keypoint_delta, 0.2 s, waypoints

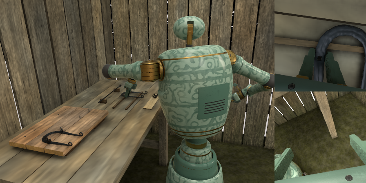R 637 721 1665, -78 54 31, 44 13 89, 110. L -107 623 1651, -34 93 16, 43 0 90, 21. Base. Camera 1448, -2 34 94, 100 5 0

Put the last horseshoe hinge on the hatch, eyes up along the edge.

R500500500 L500501500491499481509499519 B500500500
